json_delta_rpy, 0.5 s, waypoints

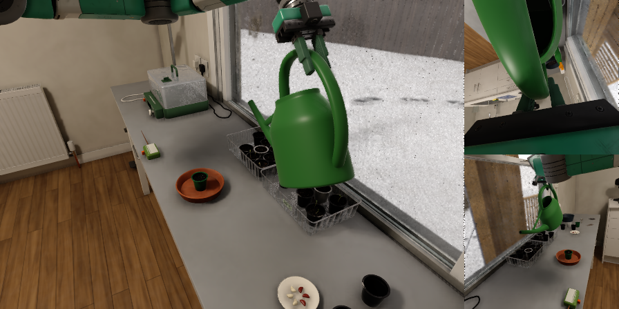R 547 -353 1205, -8 -68 -72, 99 -13 1, 26. Camera 142 -794 1375, 36 76 -54, 89 -45 -3

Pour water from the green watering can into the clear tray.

{"arm": {"position": {"x": -111.4, "y": 34.9, "z": 2.7}, "rotation": {"roll": 4.4, "pitch": -0.6, "yaw": -12.4}, "grip": 0.00}}
